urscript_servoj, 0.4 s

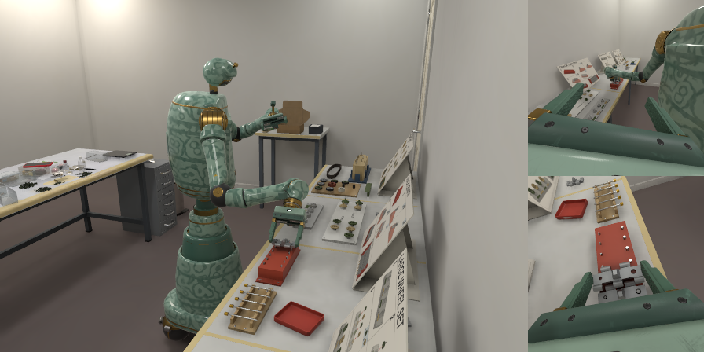R joints 6 35 16 94 39 -140 -36, 299 -641 871, -32 -67 -67, -90 43 0, 84. L joints 32 50 -19 125 -69 70 -87, 361 107 1157, -10 -99 -7, -96 11 -25, 110. Torso joints 343. Base. Camera 109 -1854 1469, 10 95 -28, 99 -10 -1
servoj([0.1051, 0.6191, 0.2850, 1.6397, 0.6799, -2.4352, -0.6318]) # right
rq_move(61) # right
servoj([0.5554, 0.8666, -0.3336, 2.1746, -1.2119, 1.2193, -1.5218]) # left
rq_move(0) # left
set_torso([0.343])
set_base([0.000, 0.000, 0.0000])

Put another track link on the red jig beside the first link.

servoj([0.0973, 0.6234, 0.2615, 1.6174, 0.6651, -2.3989, -0.6240]) # right
rq_move(84) # right
